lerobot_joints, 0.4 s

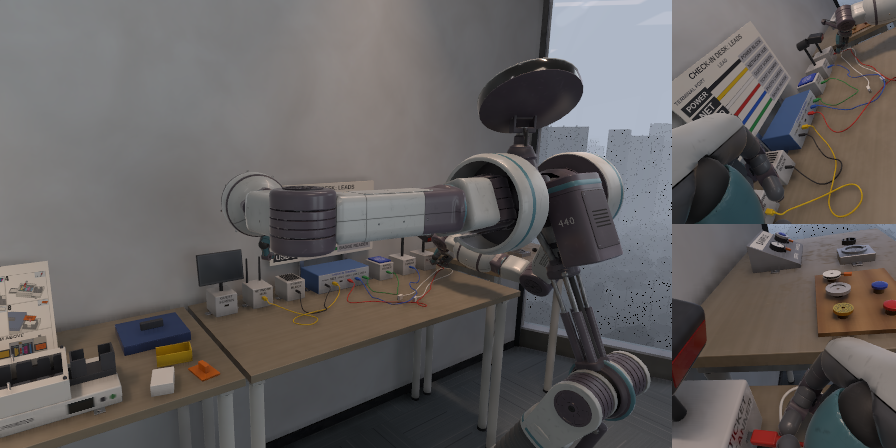R joints 50 32 -15 84 -4 -83 121, 848 -519 838, 62 2 -78, -15 -98 -14, 0, tips 23 46 133, 28 66 136, 9 56 79. L joints 91 93 -70 107 -57 52 129, 595 493 1087, 14 -10 -98, -60 78 -17, 9, tips 24 -38 133, 26 -80 135, 9 -54 93. Torso joints 482. Base. Camera -558 1058 1425, 81 -56 -18, -57 -82 0
{"right_j1.pos": 50.0, "right_j2.pos": 31.5, "right_j3.pos": -14.6, "right_j4.pos": 83.6, "right_j5.pos": -4.1, "right_j6.pos": -82.7, "right_j7.pos": 120.9, "right_grip.pos": 0, "right_thumb_x.pos": 23.4, "right_thumb_y.pos": 46.4, "right_thumb_z.pos": 133.1, "right_index_x.pos": 27.5, "right_index_y.pos": 66.1, "right_index_z.pos": 135.6, "right_middle_x.pos": 9.0, "right_middle_y.pos": 56.3, "right_middle_z.pos": 78.7, "left_j1.pos": 91.2, "left_j2.pos": 92.8, "left_j3.pos": -69.6, "left_j4.pos": 106.7, "left_j5.pos": -57.3, "left_j6.pos": 52.2, "left_j7.pos": 129.5, "left_grip.pos": 8, "left_thumb_x.pos": 24.3, "left_thumb_y.pos": -37.6, "left_thumb_z.pos": 133.3, "left_index_x.pos": 26.2, "left_index_y.pos": -79.6, "left_index_z.pos": 135.2, "left_middle_x.pos": 8.8, "left_middle_y.pos": -54.4, "left_middle_z.pos": 92.8, "t1.pos": 482.4, "forward.pos": 0.0, "left.pos": 0.0, "turn_left.pos": 0.0}

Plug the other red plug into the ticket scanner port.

{"right_j1.pos": 50.7, "right_j2.pos": 31.0, "right_j3.pos": -14.6, "right_j4.pos": 82.3, "right_j5.pos": -4.0, "right_j6.pos": -81.9, "right_j7.pos": 120.9, "right_grip.pos": 0, "right_thumb_x.pos": 25.3, "right_thumb_y.pos": 55.7, "right_thumb_z.pos": 128.2, "right_index_x.pos": 29.6, "right_index_y.pos": 55.6, "right_index_z.pos": 129.0, "right_middle_x.pos": 9.0, "right_middle_y.pos": 56.4, "right_middle_z.pos": 78.7, "left_j1.pos": 91.1, "left_j2.pos": 92.6, "left_j3.pos": -69.6, "left_j4.pos": 106.5, "left_j5.pos": -57.4, "left_j6.pos": 52.2, "left_j7.pos": 129.5, "left_grip.pos": 8, "left_thumb_x.pos": 24.4, "left_thumb_y.pos": -37.0, "left_thumb_z.pos": 133.5, "left_index_x.pos": 25.7, "left_index_y.pos": -80.0, "left_index_z.pos": 135.0, "left_middle_x.pos": 8.8, "left_middle_y.pos": -54.4, "left_middle_z.pos": 92.9, "t1.pos": 482.5, "forward.pos": 0.0, "left.pos": 0.0, "turn_left.pos": 0.0}
